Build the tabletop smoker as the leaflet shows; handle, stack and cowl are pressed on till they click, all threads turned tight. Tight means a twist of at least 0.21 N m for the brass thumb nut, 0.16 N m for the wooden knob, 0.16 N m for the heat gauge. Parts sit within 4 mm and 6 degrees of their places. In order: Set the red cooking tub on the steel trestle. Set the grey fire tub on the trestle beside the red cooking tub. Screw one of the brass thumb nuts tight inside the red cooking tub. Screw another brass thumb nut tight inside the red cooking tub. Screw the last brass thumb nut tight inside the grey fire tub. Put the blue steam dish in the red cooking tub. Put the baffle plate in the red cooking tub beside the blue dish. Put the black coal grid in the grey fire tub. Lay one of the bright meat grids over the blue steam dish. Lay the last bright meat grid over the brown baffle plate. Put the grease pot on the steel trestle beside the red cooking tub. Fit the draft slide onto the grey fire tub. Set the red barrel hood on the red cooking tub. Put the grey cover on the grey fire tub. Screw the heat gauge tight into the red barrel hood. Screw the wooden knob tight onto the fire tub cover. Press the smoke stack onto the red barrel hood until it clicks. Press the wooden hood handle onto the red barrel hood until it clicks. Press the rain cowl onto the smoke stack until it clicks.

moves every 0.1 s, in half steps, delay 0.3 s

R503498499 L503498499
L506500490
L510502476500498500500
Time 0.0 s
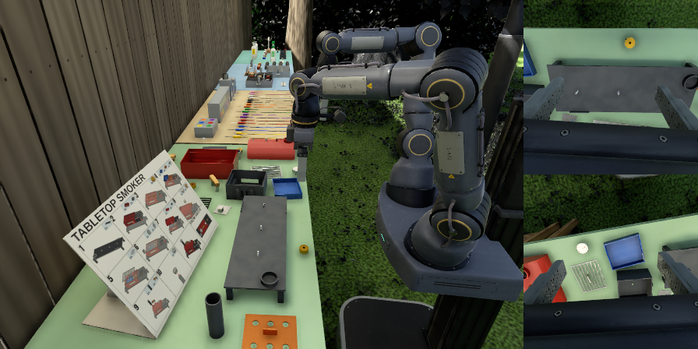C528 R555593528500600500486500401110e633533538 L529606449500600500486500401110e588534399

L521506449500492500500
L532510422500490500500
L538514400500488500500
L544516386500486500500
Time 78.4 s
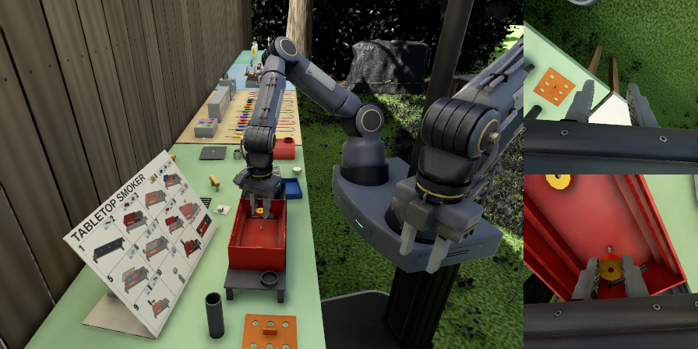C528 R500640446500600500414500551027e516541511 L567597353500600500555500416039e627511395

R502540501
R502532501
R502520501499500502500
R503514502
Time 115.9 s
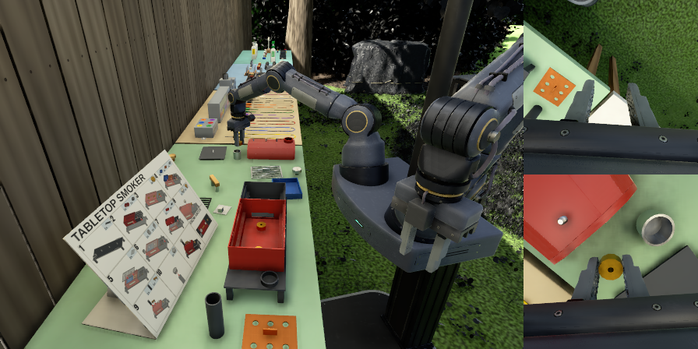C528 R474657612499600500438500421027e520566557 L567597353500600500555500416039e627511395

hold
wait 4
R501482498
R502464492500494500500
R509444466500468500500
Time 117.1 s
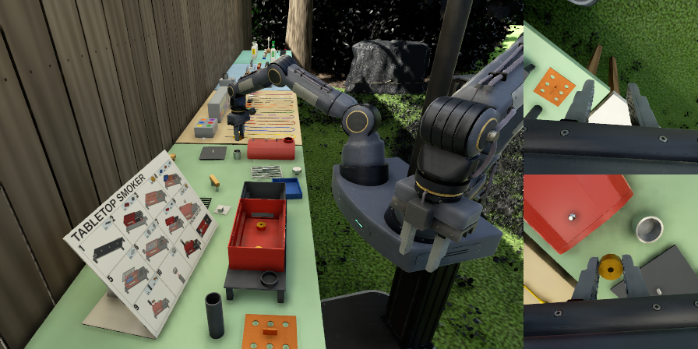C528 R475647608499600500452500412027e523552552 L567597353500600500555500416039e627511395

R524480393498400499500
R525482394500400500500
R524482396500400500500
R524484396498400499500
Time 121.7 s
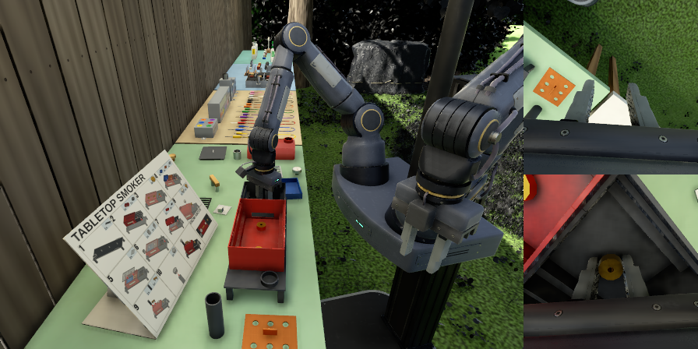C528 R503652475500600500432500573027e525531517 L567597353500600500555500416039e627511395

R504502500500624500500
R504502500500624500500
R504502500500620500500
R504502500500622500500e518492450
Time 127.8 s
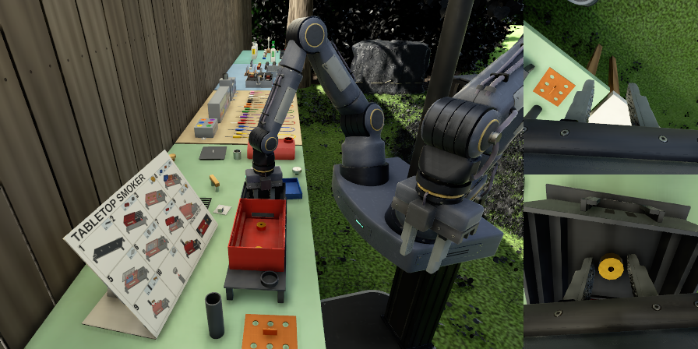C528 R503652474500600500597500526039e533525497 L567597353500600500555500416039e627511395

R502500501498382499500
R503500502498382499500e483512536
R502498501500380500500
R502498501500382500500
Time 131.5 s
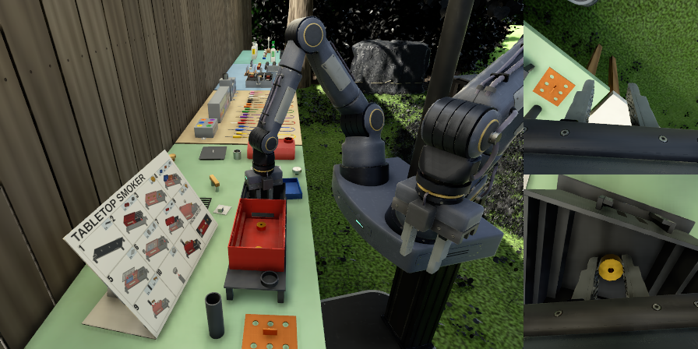C528 R503653475500600500598500521026e533525498 L567597352500600500555500416039e627511395

R502500501500622500500e522502448
R501500503500618500500
R501500503500620500500
R501500503500620500500
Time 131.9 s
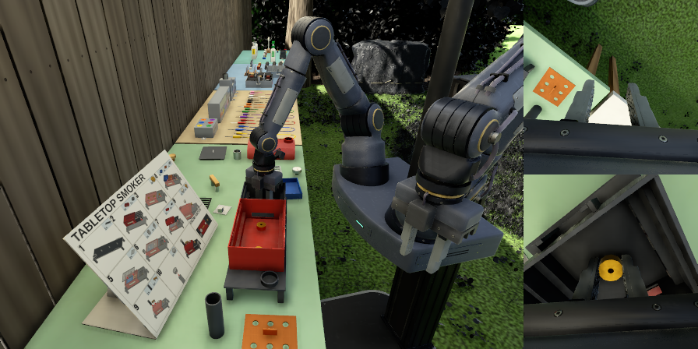C528 R503653475500600500577500437025e536525490 L567597353500600500555500416039e627511395

R501500503500620500500
R501500503500618500500
R501500503500620500500
R501500503500620500500e523520442
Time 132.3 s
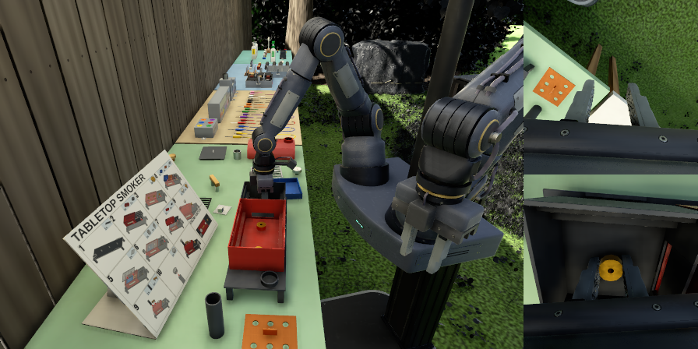C528 R503653475500600500499500400025e541526479 L567597352500600500555500416039e627511395

R501500503500622500500
R501500503500620500500
R501500503500618500500
R501500503500618500500
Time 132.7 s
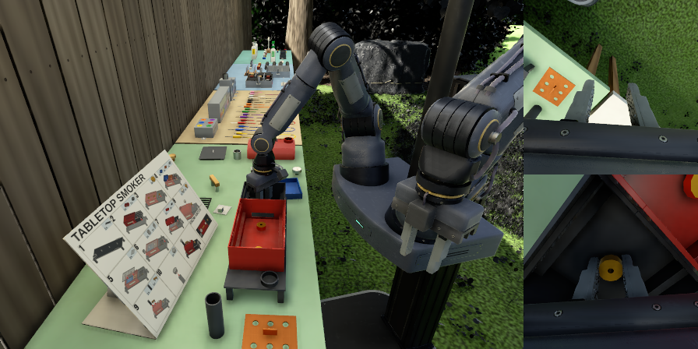C528 R503653475500600500414500449025e547530465 L567597352500600500555500416039e627511395

R502500504500618500500
R502500504501618498500e523540449
R502500504501622498500
R502500504501620498500
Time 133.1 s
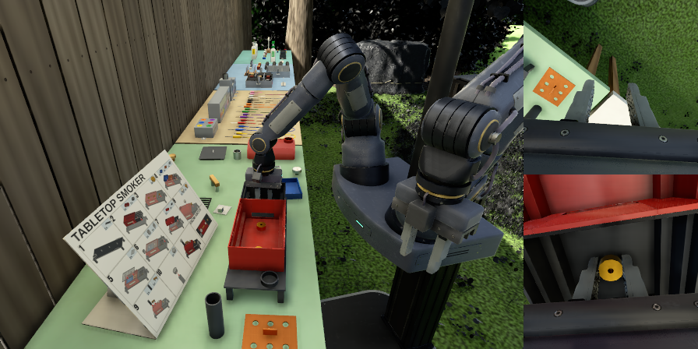C528 R503653475500600499403500524025e550534457 L567597352500600500555500416039e627511395

R502500504501592498500
R502500504501544498500
hold
hold
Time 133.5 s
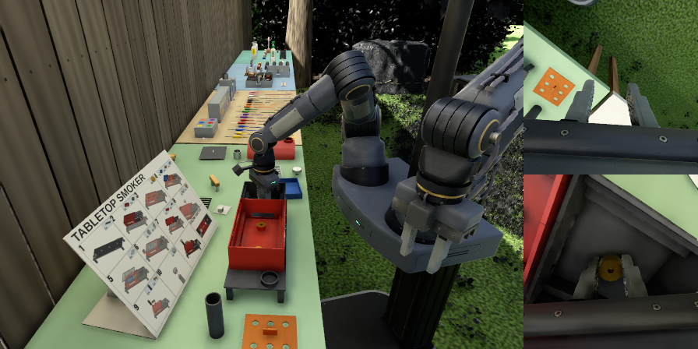C528 R503653475500600500456500590025e554542447 L567597352500600500555500416039e627511395

R502500504500500500513
hold
hold
hold
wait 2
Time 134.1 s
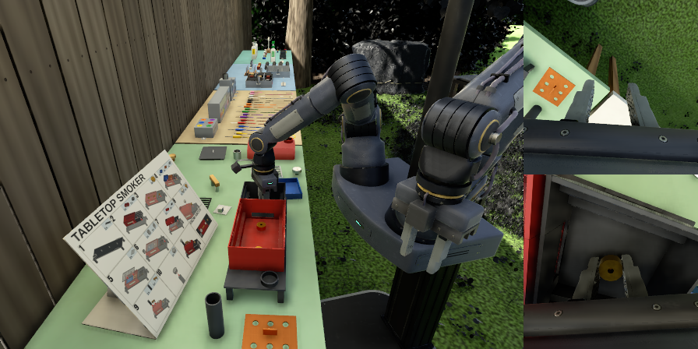C528 R503653475500600500467500594025e555544446 L567597352500600500555500416039e627511395

R502500501500492500500
R502500501500450500500e495490509
R502498501500404500500
R501498503500382500500
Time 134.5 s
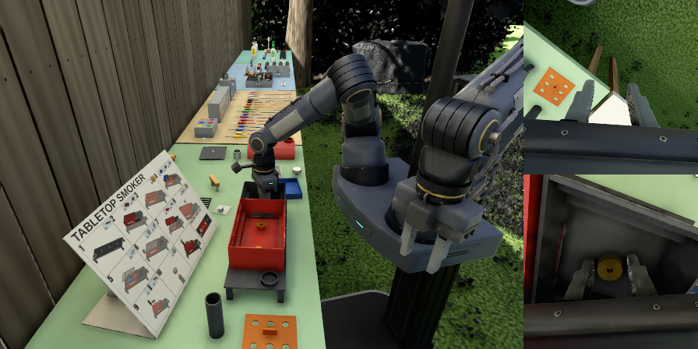C528 R503653475500600500466500594038e555544446 L567597352500600500555500416039e627511395

R501498503500382500500
R501498503500382500500e482468543
R502500501500380500500
R502500501500378500500
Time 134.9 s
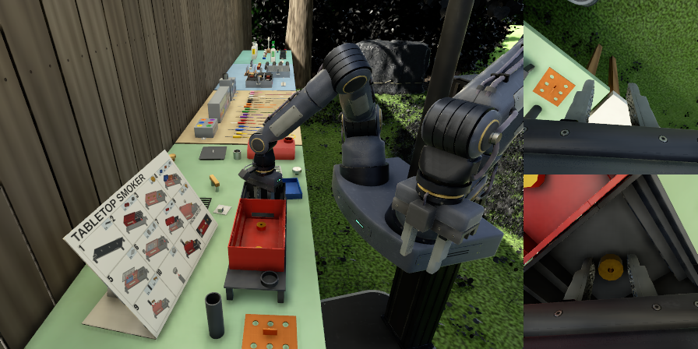C528 R503653475500600500409500541038e552537453 L567597353500600500555500416039e627511395

R501498503500378500500
R501498503498380499500e478478550
R502500501498382499500
R502500501500382500500
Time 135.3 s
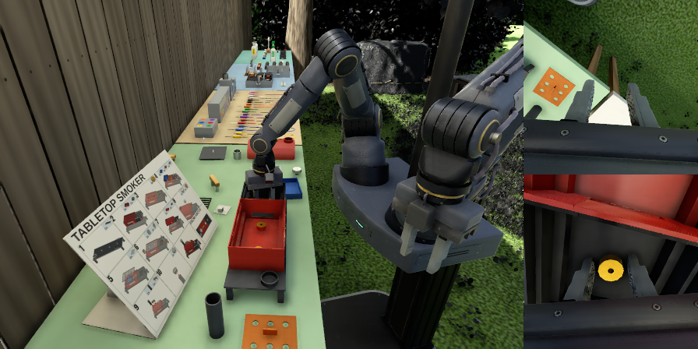C528 R503653475500600501407500463038e548532461 L567597352500600500555500416039e627511395

R501498503500380500500
R501498503500384500500
R502498501500382500500
R503498502500382500500
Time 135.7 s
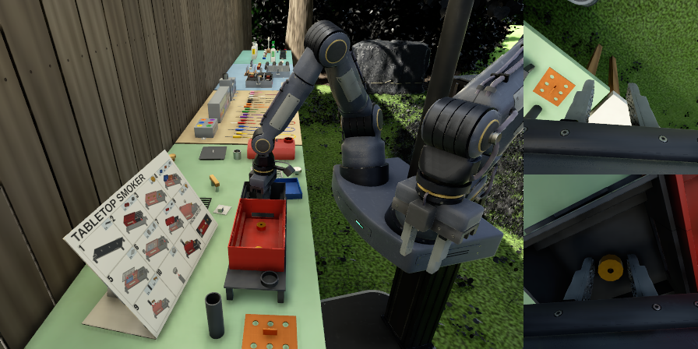C528 R503653475500600500471500404038e544527472 L567597353500600500555500416039e627511395

R502500501500382500500
R501500503500382500500e481498540
R501498503500382500500
R502498501500380500500
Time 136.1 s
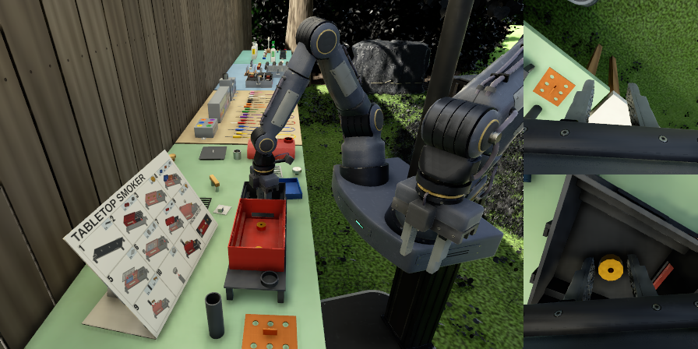C528 R503653475500600500565500424038e538525486 L567597353500600500555500416039e627511395

R502500501500382500500
R501500503500382500500
R501498503500380500500
R502498501500382500500e483506536
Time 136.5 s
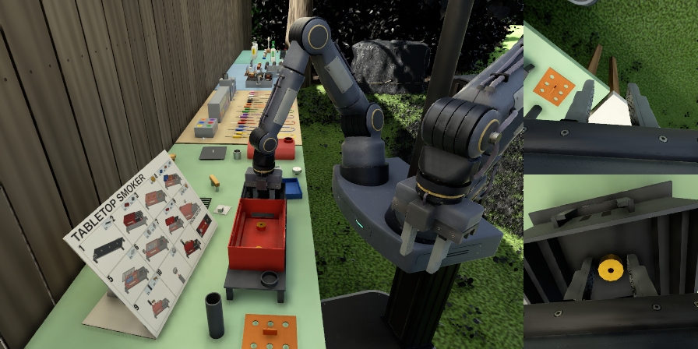C528 R503653475500600500600500503038e534525495 L567597353500600500555500416039e627511395

R502500501500380500500
R502500501500384500500
R502498501500382500500
R502498501498380499500
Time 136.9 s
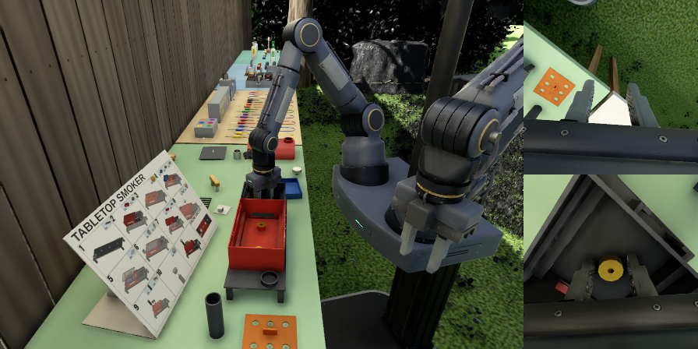C528 R503653475500600500559500581038e530527504 L567597353500600500555500416039e627511395

R502500504500380500500e486514536
R501500503500380500500
R503498499500390500500
R502498501500432500500
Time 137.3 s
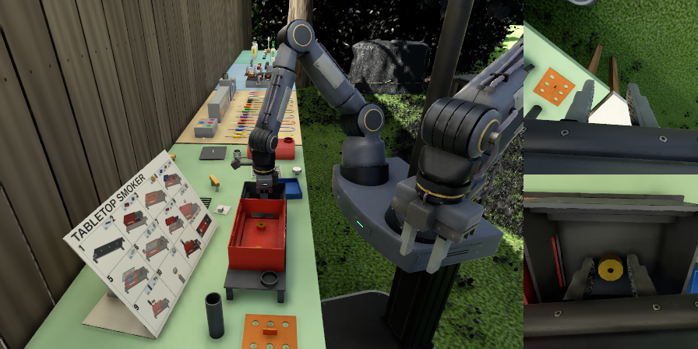C528 R503653475500600500473500596038e527530513 L567597353500600500555500416039e627511395

R502500501500476500500
R502500501
hold
R502498501500502500482
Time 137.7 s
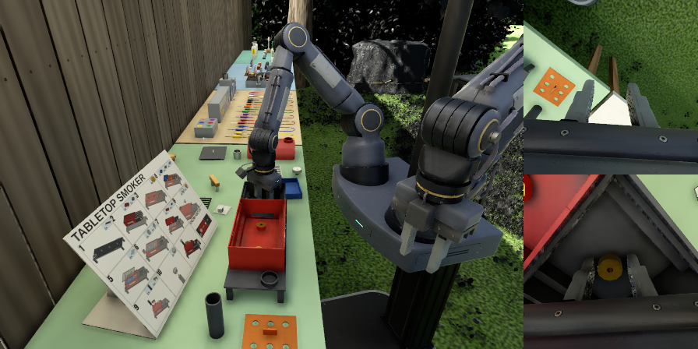C528 R503653475500600500429500570038e525532517 L567597353500600500555500416039e627511395

hold
hold
hold
hold
hold
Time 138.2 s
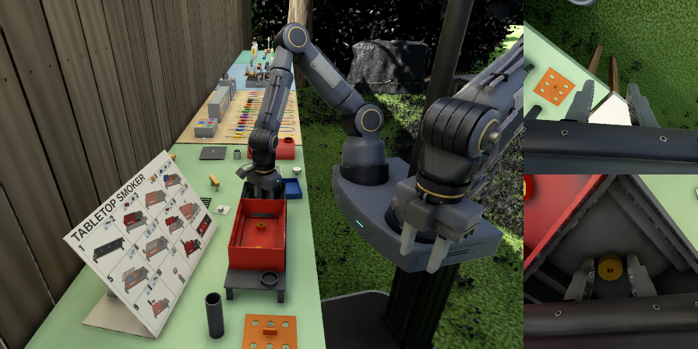C528 R503653475500600501429500570038e525532517 L567597353500600500555500416039e627511395

R501500503500508500492
R501500503500550500500
R501500503500594500500
R501500503500616500500e518482462
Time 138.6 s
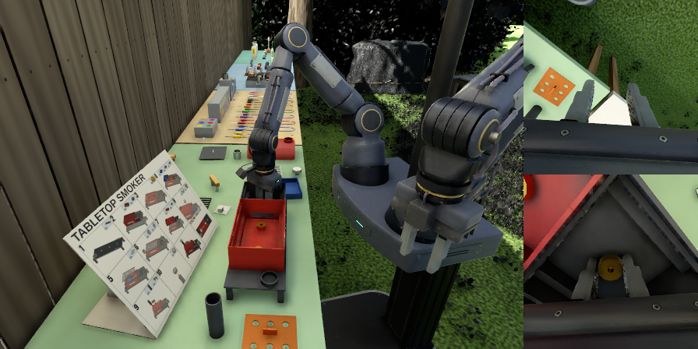C528 R503653475500600500430500572027e525532517 L567597353500600500555500416039e627511395

R501500503500620500500
R501500503500622500500
R501500503500620500500
R501500503502622501500
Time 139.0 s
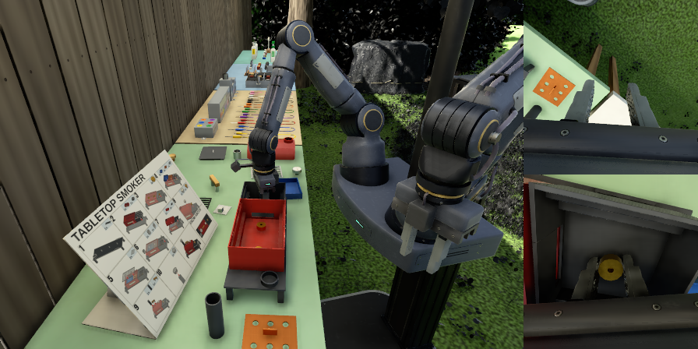C528 R503653475500600500490500599027e527530512 L567597353500600500555500416039e627511395

R501500503502622501500
R501500503502622501500e520490451
R501500503502620501500
R501500503500618500500
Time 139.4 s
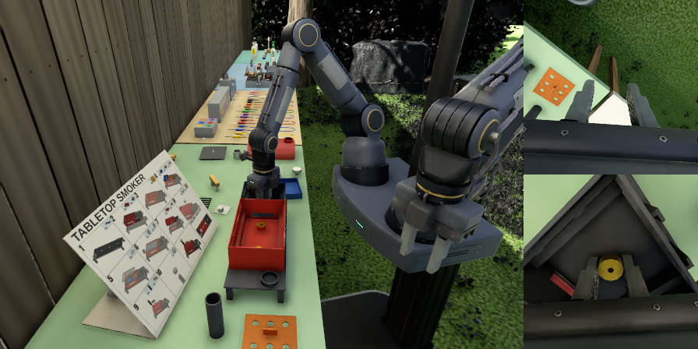C528 R503653475500600500572500570027e530527504 L567597353500600500555500416039e627511395

R501500503500620500500
R501500503500618500500
R501500503500620500500e520500447
R502500504500620500500
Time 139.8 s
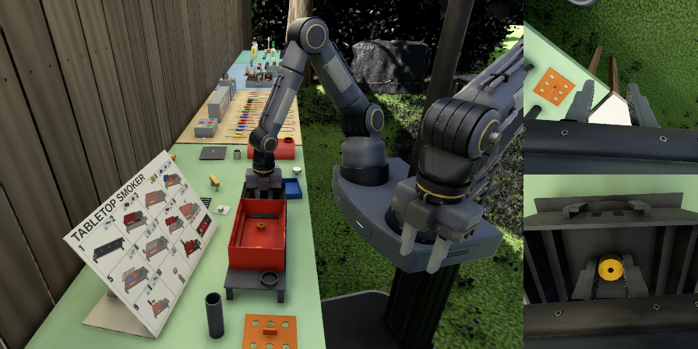C528 R503653475500600500599500487027e534525495 L567597352500600500555500416039e627511395

R502500504500618500500
R502500504501620498500
R502500504501620498500
R501500503500618500500
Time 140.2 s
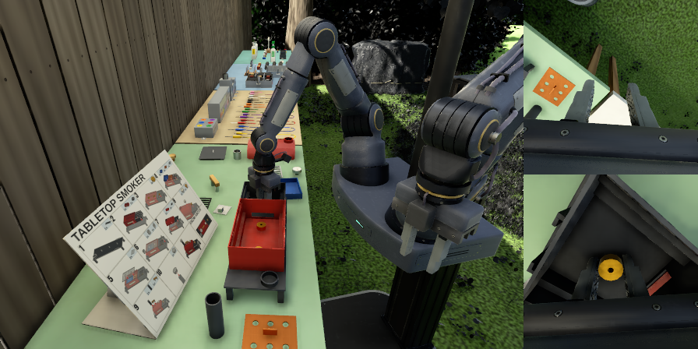C528 R503653475500600500552500414027e538525485 L567597352500600500555500416039e627511395

R501500503500618500500
R501500503500618500500
R501500503500620500500e526524441
R501500503500620500500
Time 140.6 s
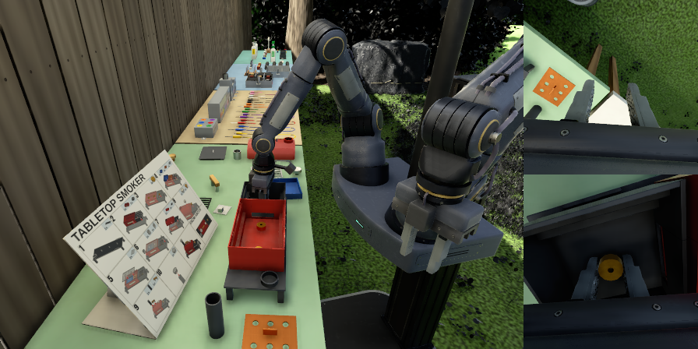C528 R503653475500600500465500406027e542527475 L567597352500600500555500416039e627511395

R501500503503620499500
R501500503503620499500
R501500503500620500500
R501500503500620500500
